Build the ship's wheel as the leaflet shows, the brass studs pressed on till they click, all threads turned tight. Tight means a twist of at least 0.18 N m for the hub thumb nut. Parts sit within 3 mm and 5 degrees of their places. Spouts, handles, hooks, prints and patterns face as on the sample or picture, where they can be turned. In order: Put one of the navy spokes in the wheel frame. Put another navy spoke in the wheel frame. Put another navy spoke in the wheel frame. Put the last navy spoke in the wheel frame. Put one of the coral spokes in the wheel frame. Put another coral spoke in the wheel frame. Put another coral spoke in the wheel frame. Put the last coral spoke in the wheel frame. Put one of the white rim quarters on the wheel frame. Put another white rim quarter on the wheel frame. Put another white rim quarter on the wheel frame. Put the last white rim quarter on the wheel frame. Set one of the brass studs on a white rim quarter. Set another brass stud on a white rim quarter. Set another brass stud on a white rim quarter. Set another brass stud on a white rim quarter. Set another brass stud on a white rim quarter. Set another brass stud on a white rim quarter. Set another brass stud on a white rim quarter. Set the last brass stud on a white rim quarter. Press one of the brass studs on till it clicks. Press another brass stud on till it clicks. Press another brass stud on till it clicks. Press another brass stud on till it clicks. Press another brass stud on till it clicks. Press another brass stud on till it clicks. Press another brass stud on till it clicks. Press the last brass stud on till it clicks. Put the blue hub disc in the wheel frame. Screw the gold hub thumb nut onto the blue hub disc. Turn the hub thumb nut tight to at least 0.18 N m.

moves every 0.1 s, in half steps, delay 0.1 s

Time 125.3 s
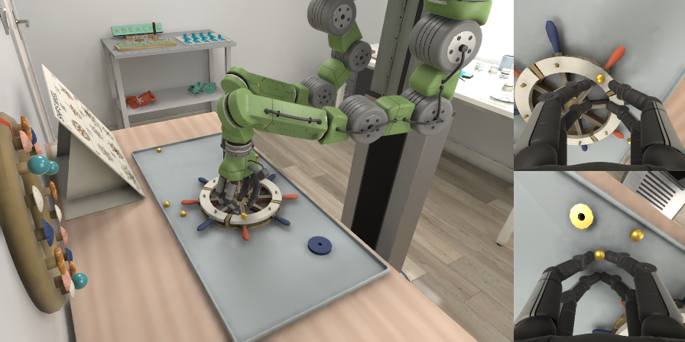C533 R485654512500600500586500449011t518487647i518514646m482507646r482496646e553610546 L490642431500600500428500430024t519520646i518480647m482481647r482519646e564591451

Rt500512495 L503498499
R503498499 L501498498
R503484499t500510496i500487495m500487494r500514493 L500498493500502500500
R501468498t500506497i500492497m500492496r500509496 L495500485500504500500
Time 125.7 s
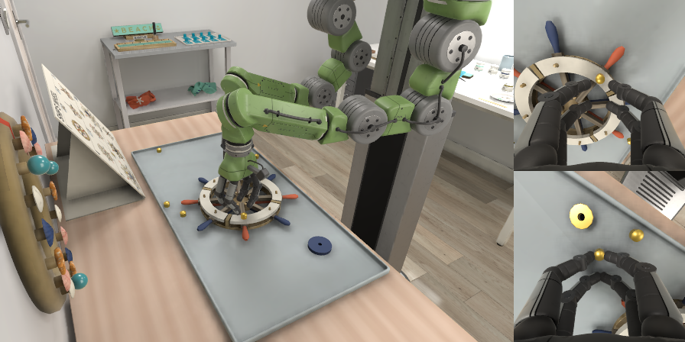C533 R486654512500600500586500449011t518487646i518514646m482507646r482496646e553609546 L490641430500600500428500431024t519520646i518480647m482481647r482519646e564591451

R503450492t500505498i500494498m500494498r500507497 L488500468500508500500
R510442481 L479500452500512500500
R523450451m500493497 L474498442501514503500
R534468419 L473498439501514503500
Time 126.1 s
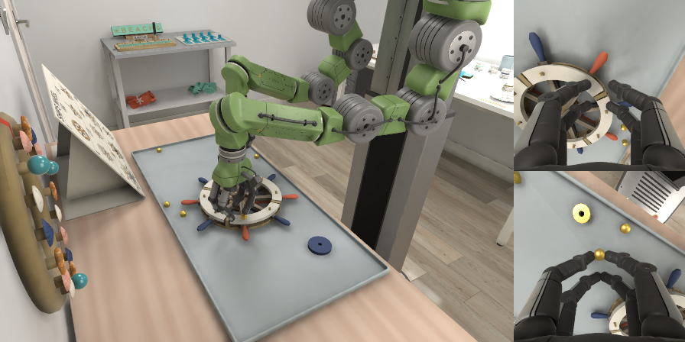C533 R487643507499600500586500449012t518487646i518514646m482508646r482496646e551604544 L486642421500600500423500436024t519520646i518480647m482481647r482519646e558589446

R542484400 L471498438499514502500
R546494394t500507498i500491497m500491496r500509496 L471498438499514502500
R548498390t500508497i500489496m500490495r500511495 L473498439499514502500
R546498394t500509497i500488496m500488495r500513494e480494454 L474496442499514502500e480488480
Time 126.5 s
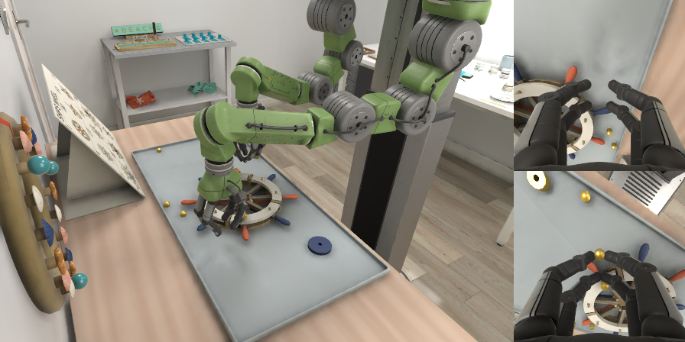C533 R496641485499600501586501449011t518487647i518514646m482507646r482496646e547604537 L480642408500600501417500444024t519520646i518480647m482481647r482519646e551584438

R541498405t500510496i500486495m500487494r500514493e484488456 L478496450499512502500e468472469
R535498422t500511495i500484494m500485493r500516492e488490461 L483498457500510500500e471476471
R524498449i500483493m500484492e492492473 L489496473e479490481
R512500474e494496484 L494500487499504502500
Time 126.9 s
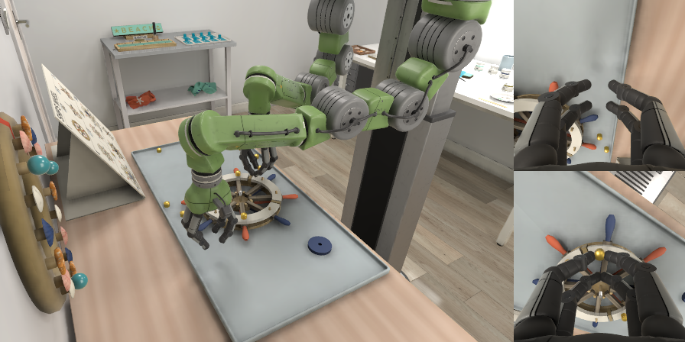C533 R503641468499600501586501449010t518488646i518514646m482507646r482496646e545601529 L475642399501600501413501451024t519520646i518480647m482481647r482519646e545580433

R504498493t500509496i500486494m500487494r500514493e494498494
Rt500506498i500491497m500492497r500509496e497502498
R502498501498500499500t500504498i500493497m500493497r500507497
hold
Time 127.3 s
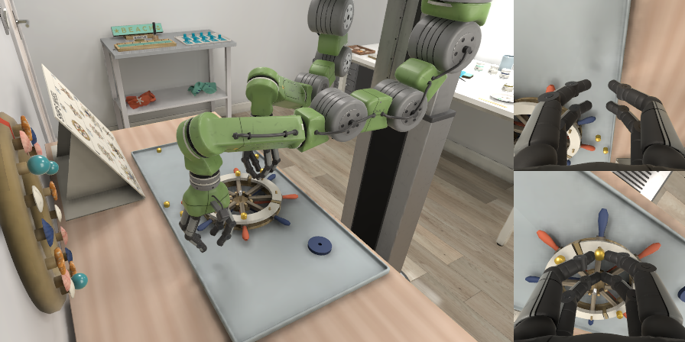C533 R504641467500600500586500449011t518487647i518514646m482508646r482496646e545601529 L475642399500600500413500451024t519520646i518480647m482481647r482519646e545581432

Rt500505498
Ri500493498
hold
hold
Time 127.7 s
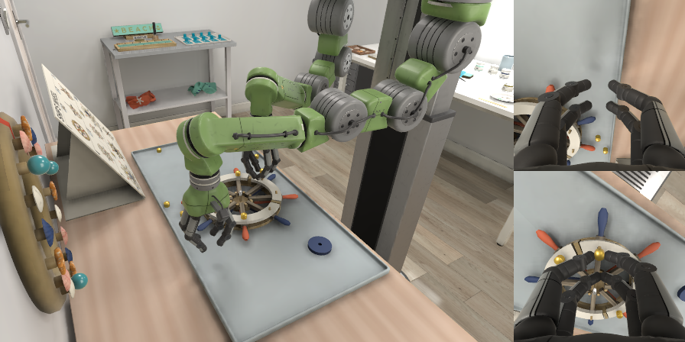C533 R503641467500600500586500449012t518487647i518515646m482508646r482496646e544601529 L475642398500600500413500451024t519520646i518480647m482481647r482519646e545581432

hold
hold
hold
R502512501
R502524501
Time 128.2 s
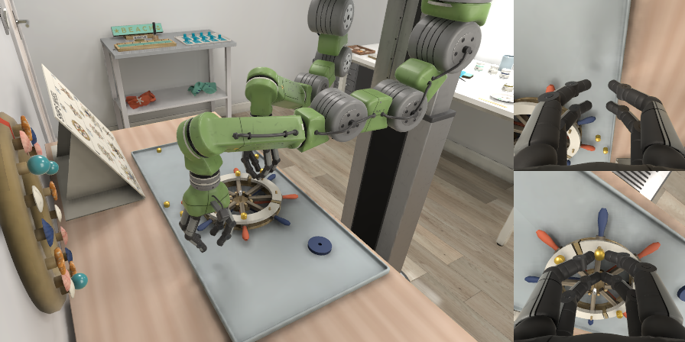C533 R503642467500600500586500449012t518487647i518515646m482508646r482496646e545602529 L475642399500600500413500451024t519520646i518480647m482481647r482519646e545581432

R502524501
R502518501
R501512503
R501508503
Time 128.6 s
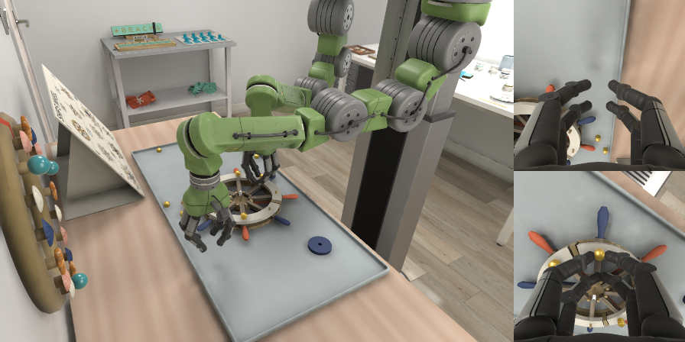C533 R503646467500600500586500449012t518487646i518515646m482508646r482496646e545605529 L475642399500600500413500451024t519520646i518480647m482481647r482519646e545581432

hold
hold
R502500501
hold
Rt500504499i500494498m500494498r500506498
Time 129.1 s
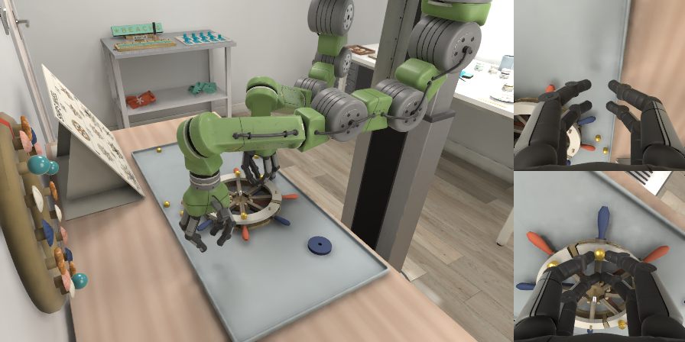C533 R503647467500600500586500449012t518487646i518515647m482508646r482496646e545605529 L475642399500600500413500451024t519520646i518480647m482481647r482519646e545581432

R502498501t500501499i500498499m500498499r500502499 L499506504
R502496501t500499500i500501500m500501500r500499500 L498514511
R502496501t500499500i500501500m500501500 L491518521
R502494501t500498500i500502500m500502500r500498500 L487516530
R501486503t500498500i500502500m500502500r500498500 L485510533
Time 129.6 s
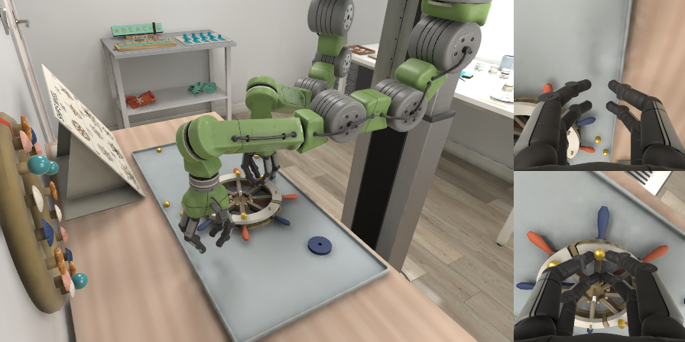C533 R504647467500600500586500449015t518486647i518516647m482509647r482494647e545605529 L473645401500600500413500451024t519520646i518480647m482481647r482519646e544582434

R501480503t500495500i500506500m500507500r500493500 L484504535
R499478504500502500500t500494500i500506500m500510500r500486500 L482498534
R492480512500504500500t500496500i500503500 L481496536
R468486534500508500500i500499500 L484498535
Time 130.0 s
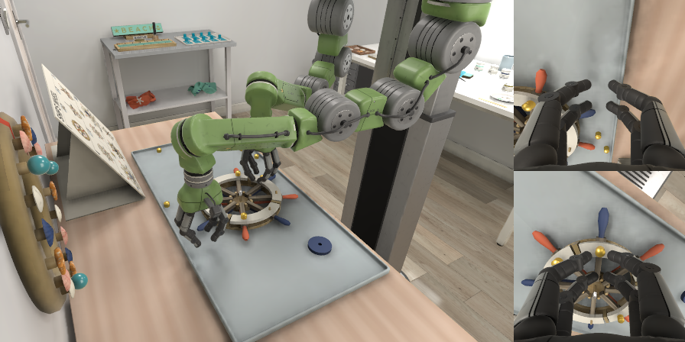C533 R503643468500600500586500449026t518480647i518522647m482517647r482486647e544602529 L469646408500600500413500451024t519520646i518480647m482481647r482519646e541582437

R446494560500514500500i500499500 L484500535
R433498583500518500500i500499500 L482498534
R431498598502520501500 L482498534
R434498607502522501500e496494531 L484498535500500500500
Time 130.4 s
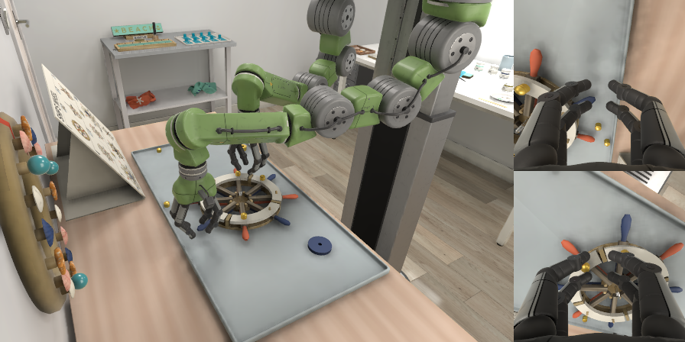C533 R492642481500600499580499440025t518479647i518521647m482520647r482480647e543602535 L465646415500600500413500451024t519520646i518480647m482481647r482519646e539581440

R441500612502522501500e499494531 L484498535
R448500615502522501500e502496530 L484496535
R455500619502522501500e506502528 L485500533
R462498623502522501500e507504526 L482498534
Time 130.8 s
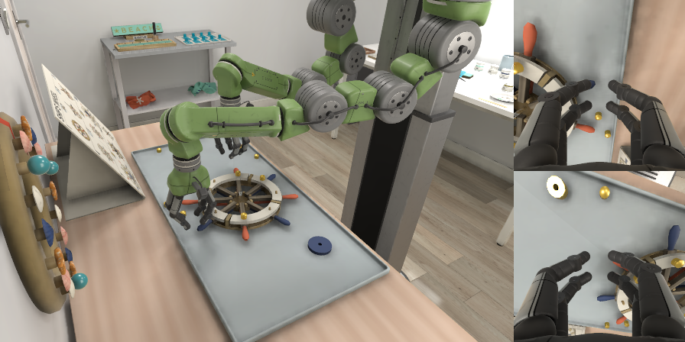C533 R479642504501600499570499428025t518479647i518521647m482520647r482480647e544601541 L462646422500600500413500451024t519520646i518480647m482481647r482519646e536580443

R470498626502522501500 L484498532
R478500632502522501500 L484498532
R485502632502522501500 L485498533500500500500
R493508620502518501500 L487498530
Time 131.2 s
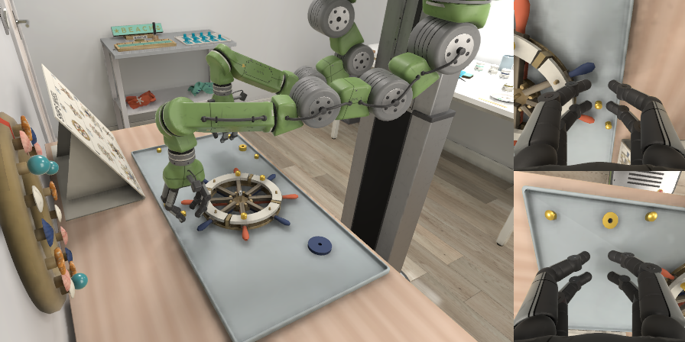C533 R473642531500600499557499418025t518479647i518521647m482520647r482480647e546601546 L457646429500600500413500451024t519520646i518480647m482481647r482519646e532578446

R499516600503516499500 L489498524
R502520566 L496498514
R503516535504506501500 L498498506
R503508514
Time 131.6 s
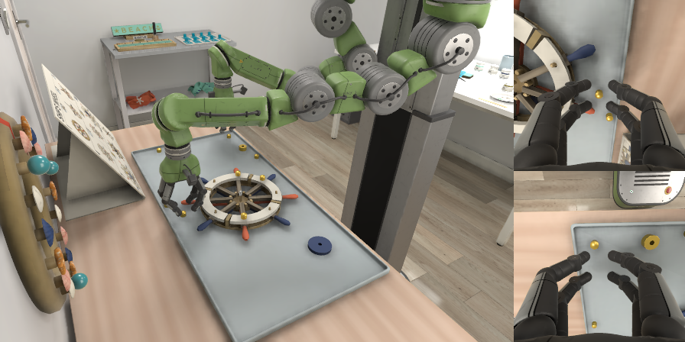C533 R472645549500600499549499413025t518479647i518521647m482520647r482480647e547603548 L455646434500600500413500451024t519520646i518480647m482481647r482519646e531576448

R503502502502500501500
hold
hold
L504498501
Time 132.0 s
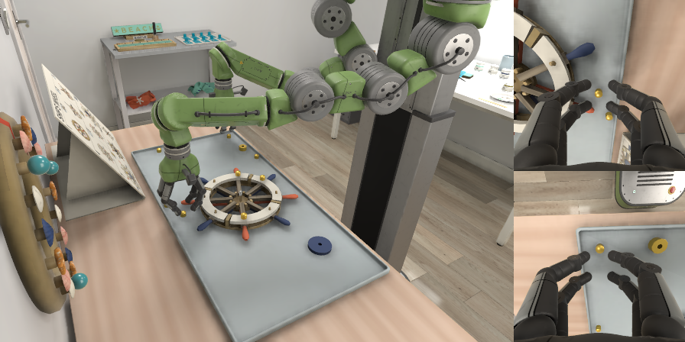C533 R473646550500600500549500413025t518479647i518521647m482520647r482480647e547603548 L455646434500600500413500451024t519520646i518480647m482481647r482519646e531576448

hold
hold
R502498497
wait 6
L506510499
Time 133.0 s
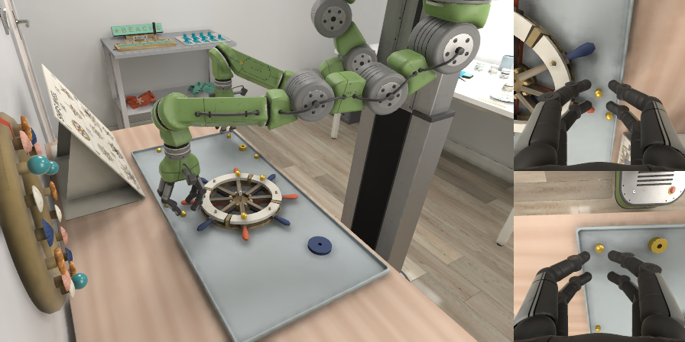C533 R473646550500600500549500413025t518479647i518521647m482520647r482480647e547603548 L455646434500600500413500451024t519520646i518480647m482481647r482519646e531576448

L506520499
L506528499
L504528498
L506526499
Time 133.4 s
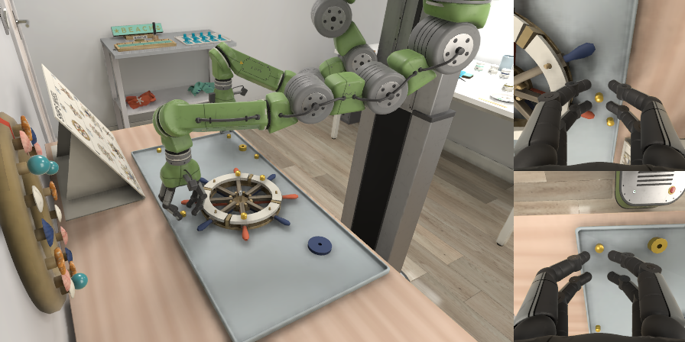C533 R473646550500600500549500413025t518479647i518521647m482520647r482480647e547603548 L455651434501600500413501451024t519520646i518480647m482481647r482519646e530578448

L503518499499498502500
L504510501
L504506501
hold
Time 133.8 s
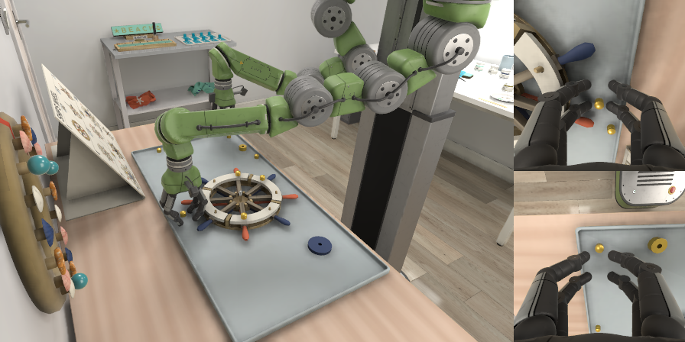C533 R473646550500600500549500413025t518479647i518521647m482520647r482480647e547603548 L455654434500600500413500451024t519520646i518480647m482481646r482519646e531579448

hold
hold
Lt500497500i500503500m500502500r500498500
L503500499t500495500i500505500m500505500r500496500
hold
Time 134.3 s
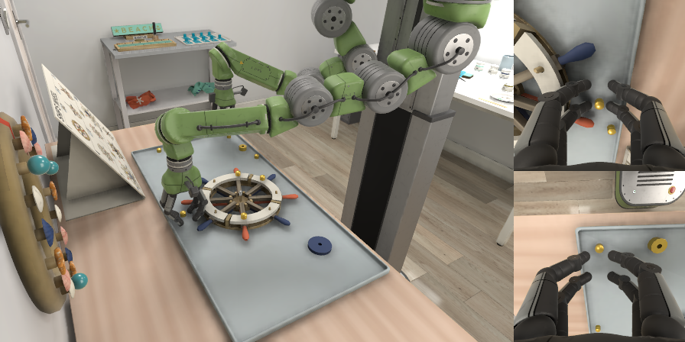C533 R473646550500600500549500413025t518479647i518521647m482520647r482480647e547603548 L455654434500600500413500451021t519517646i518481647m482482646r482517646e530579448

L503500499t500495500i500506499m500505500r500496500
Lt500495500i500506499m500505500r500496500
Lt500495500i500506500m500501500r500501500
Lt500495500i500505500m500500499r500501500
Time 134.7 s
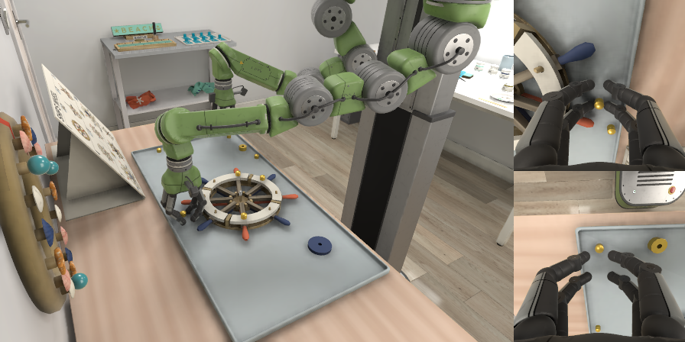C533 R473646550500600500549500413025t518479647i518521647m482520647r482480647e547603548 L455654434500600500413500451008t519511646i518487646m482485647r482515647e530579448

Lt500495500i500504500m500500499
Lt500495500i500505500
Lt500496500i500505500
Li500505500m500499500
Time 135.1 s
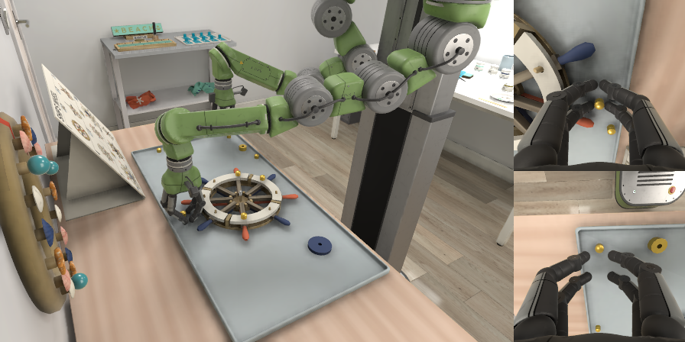C533 R473646550500600500549500413025t518479647i518521647m482520647r482480647e547603548 L455654434500600500413500450000t519505647i518490647m482485646r482516646e530579448

Lt500499499i500503498m500502499r500498499
Lt500494497i500510495m500509497r500490497
Lt500490495i500516492m500515494r500485494
Lt500489495i500517492m500516494r500483494
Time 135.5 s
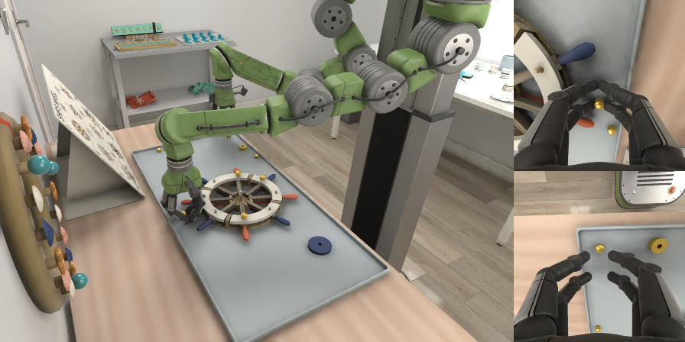C533 R472646550500600500549500413025t518479647i518521647m482520647r482480647e547603548 L455654434500600500413500451000t519504646i518493646m482487646r482514646e530579448

hold
Lr500485494
hold
hold
L504484501
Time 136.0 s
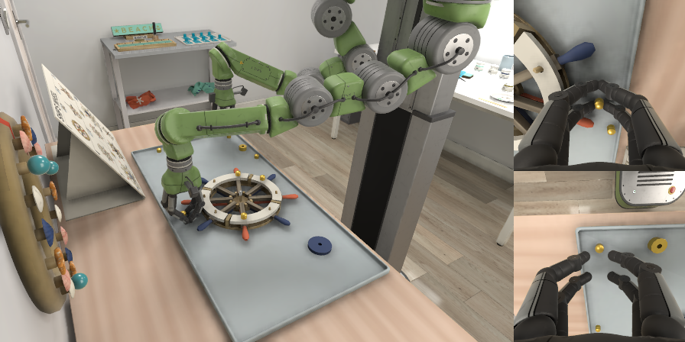C533 R473646550500600500549500413025t518479647i518521647m482520647r482480647e547603548 L455654434500600500413500451000t519504646i518493646m482487646r482513646e530579448

L504466501
L503448499
L506442499t500496498i500507497m500506498r500494498
L518450495t500499499i500503499m500503499r500497499
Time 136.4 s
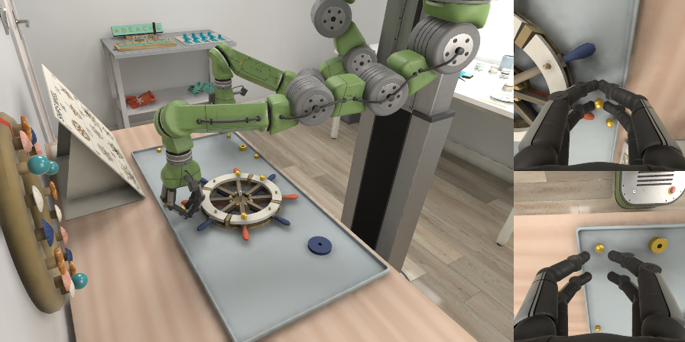C533 R473646550500600500549500413025t518479647i518521647m482520647r482480647e547603548 L455647434500600500413500451000t519504646i518493646m482487646r482513646e532578448

Re497502501 L536468493e528506497
L564486487
L585494480
L590502480
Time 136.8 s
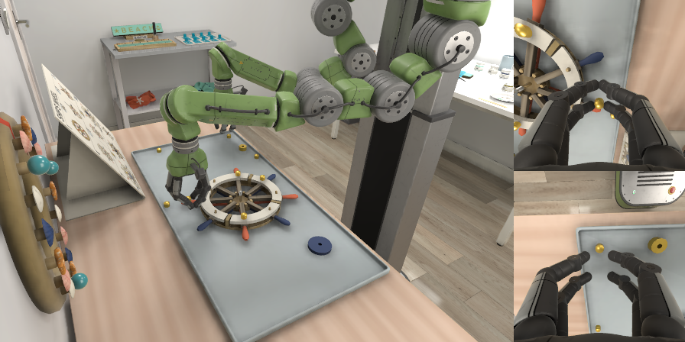C533 R472646550500600500549500413025t518479647i518521647m482520647r482480647e547604548 L464641432499600499413499451000t519505646i518492646m482486646r482514646e543584448

R503496499 L576498483
L550500490
L525500495
L509500497
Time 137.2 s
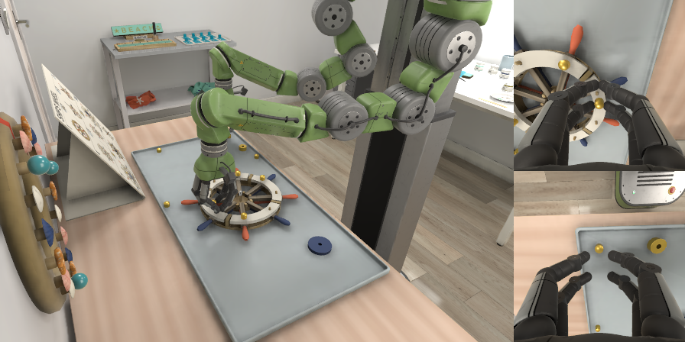C533 R473646550500600500549500413025t518479647i518521647m482520647r482480647e547604548 L477641429499600500413499451000t519505646i518492646m482486646r482514646e552589448

hold
hold
Lt500498499
hold
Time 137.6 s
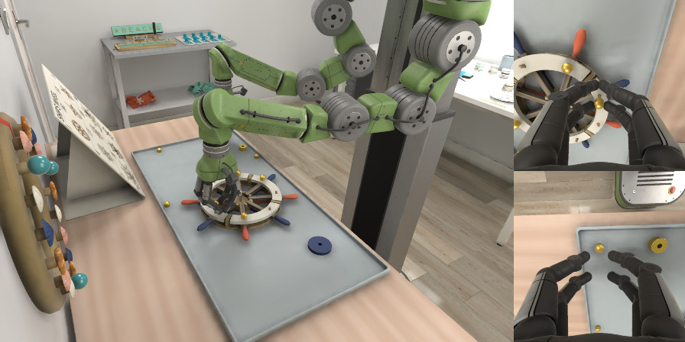C533 R473646550500600500549500413025t518479647i518521647m482520647r482480647e547604548 L478641428500600500413500451000t519505646i518492646m482486646r482514646e552589448

hold
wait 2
R503510499 L502512501
R503520499 L501522503
R500528500 L501524503
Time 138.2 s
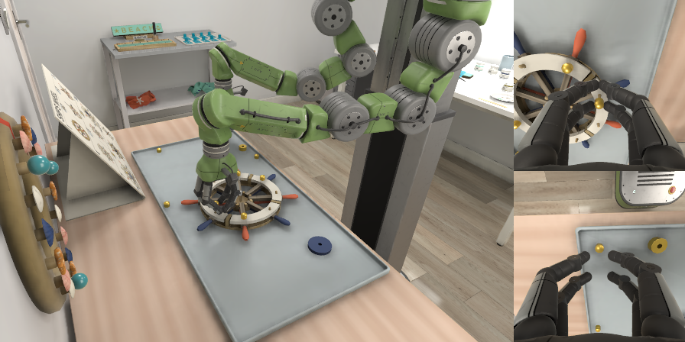C533 R473647550500600500549500413025t518479647i518521647m482520647r482480647e547605548 L478643429500600500413500451000t519505646i518492646m482486646r482514646e552590448

R500528500 L500516500
R503524499 L502512501
R503518499 L503508499
R503512499
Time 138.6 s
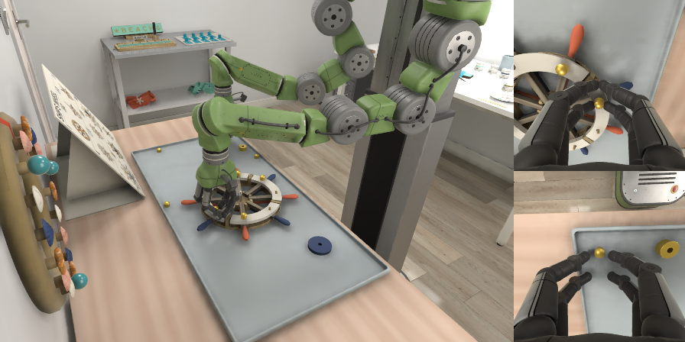C533 R472653550500600500549500413025t518479647i518521647m482520647r482480647e548608548 L477647429500600500413500451000t519505646i518492646m482486646r482514646e552591448

R503508499 Lm500504499
hold
hold
Rt500503500i500497500m500497500r500503500 Li500503499
Rt500505500i500495500m500495500r500505500 L502496501t500502499i500499499m500502499r500498499
